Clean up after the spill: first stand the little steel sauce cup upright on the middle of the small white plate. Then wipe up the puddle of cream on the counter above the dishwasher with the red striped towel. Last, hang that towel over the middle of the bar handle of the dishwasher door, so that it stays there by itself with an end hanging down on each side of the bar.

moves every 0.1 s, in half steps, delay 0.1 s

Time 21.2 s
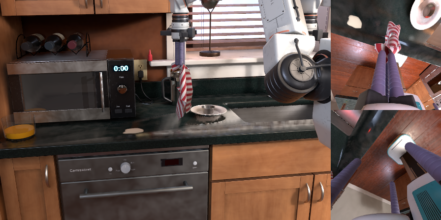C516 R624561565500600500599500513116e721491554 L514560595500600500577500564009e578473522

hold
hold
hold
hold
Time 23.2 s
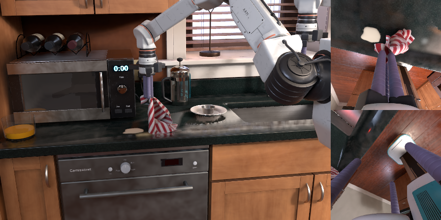C516 R624561565500600500599500513116e721491554 L478596590500600499580500560009e548491533

L430568489502504502500
L430568489
L430564489502504502500
L428560489502508502500
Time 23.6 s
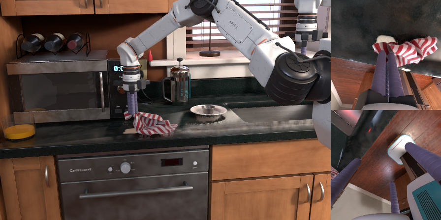C516 R624561565500600500599500513116e722491554 L462612588500600499582500558009e534505535

L424552487502508502500
L426540487502506502500
L432530489502506502500
L444518491500506502500
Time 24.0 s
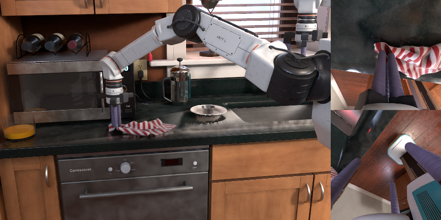C516 R624561565500600500599500513116e722491554 L445622585500600500585500553009e521521533

L460510492
L480502496502502500500
hold
hold
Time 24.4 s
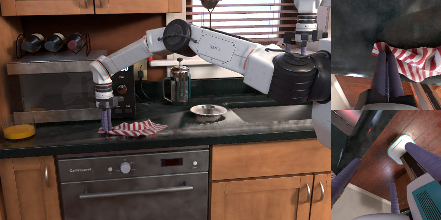C516 R624561565500600500599500513116e722491554 L439624585500600500586500551009e516527531

L504496498500500502500
hold
hold
L502496496500500500540
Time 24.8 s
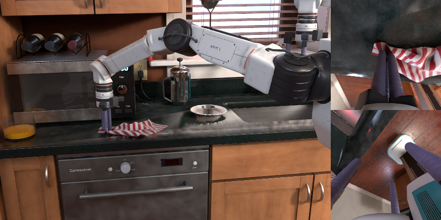C516 R624561565500600500599500513116e722491554 L439624585499600500586501551009e516527531

L504492496500500500540
L504490498500500500540
L504486498500500500537
L506472496
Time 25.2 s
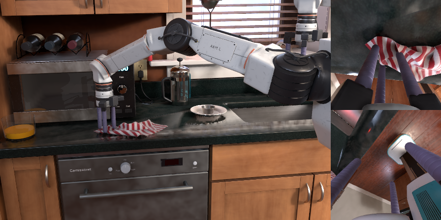C516 R624561565500600500599500513116e722491554 L439623585500600500586500551049e516527531

L512454498e512478504
L522434502e520462504
L534422504500502500464e526448500
L556430503500508500500e540436504
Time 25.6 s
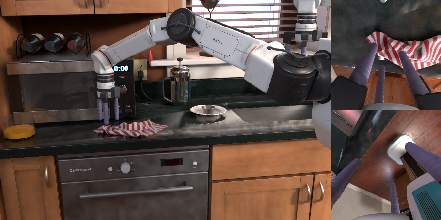C516 R624561565500600500599500513116e722491554 L443610585499600500586500551060e521515531

L576446507500512500500
L580464509498514500500
L576476509498514500500
L564486507500510498500
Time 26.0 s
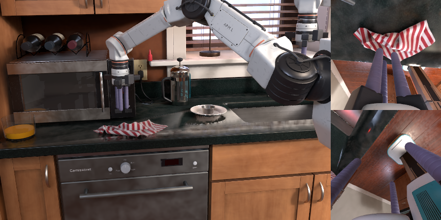C516 R624561565500600500599500513116e722491554 L457602587499600500590501543024e530503531

L550488503500508498500
L528492500
hold
hold
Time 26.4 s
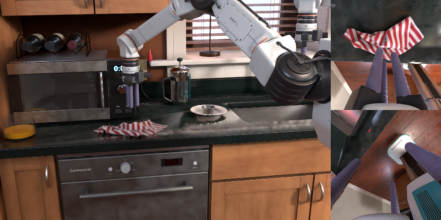C516 R624561565500600500599500513116e721491554 L466600588500600500592500539024e537496531

hold
hold
hold
L506496498
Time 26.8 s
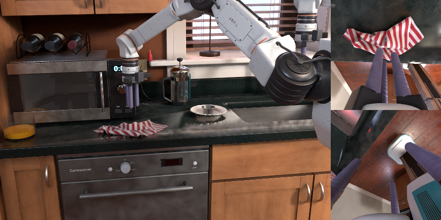C516 R624561565500600500599500513116e722491554 L466600588500600500592500539024e537497531

hold
hold
hold
L502524500
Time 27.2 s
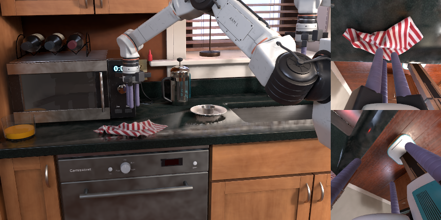C516 R624561565500600500599500513116e722491554 L466600588500600500592500539024e537496531

L502552498
L502568498e492540524
L502572498
L504566498
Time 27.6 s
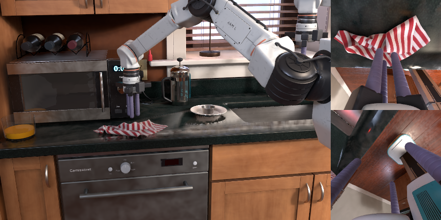C516 R624561565500600500599500513116e721491554 L466612588500600500592500539024e536501534

L504554498
L502538498
L502526498
L502514498
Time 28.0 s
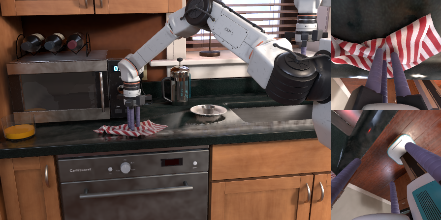C516 R624561565500600500599500513116e722491554 L466624588500600500592500539024e533509537

hold
hold
hold
hold
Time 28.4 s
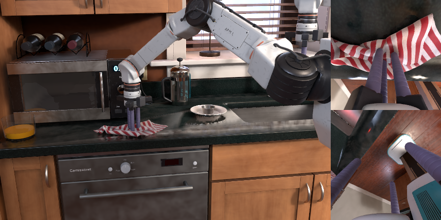C516 R624561565500600500599500513116e721491554 L466624589499600500592501539024e533509537

hold
L494504496
L480504492
L478504482
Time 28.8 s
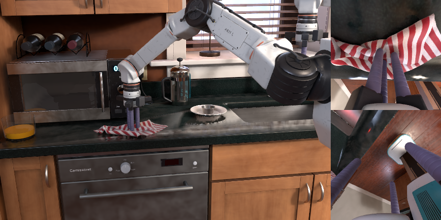C516 R624561565500600500599500513116e721491554 L465624588499600500592501539024e533509537

L490504468500500500500
L514504466
L544504477
L556504499
